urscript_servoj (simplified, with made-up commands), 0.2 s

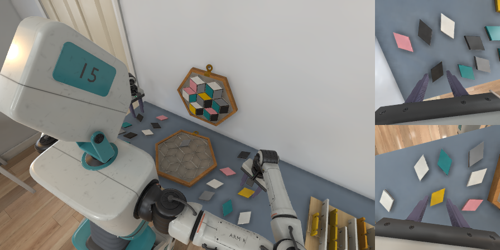R joints 75 89 -77 110 -91 88 -132, 362 -461 45, 0 0 -100, 45 89 0, 58. L joints 89 46 -91 74 -90 88 -75, 554 324 45, 0 0 -100, -97 23 0, 58. Torso joints 315. Base. Camera -75 -358 834, 62 31 -72, 45 -89 0
right: servoj([1.3006, 1.5530, -1.3470, 1.9207, -1.5882, 1.5279, -2.3111])
right: rq_move(140)
left: servoj([1.5479, 0.7956, -1.5834, 1.2892, -1.5749, 1.5410, -1.3128])
left: rq_move(140)
set_torso([0.315])
set_base([0.000, 0.000, 0.0000])

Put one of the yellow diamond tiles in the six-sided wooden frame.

right: servoj([1.2732, 1.5498, -1.3641, 1.9171, -1.6045, 1.4866, -2.3019])
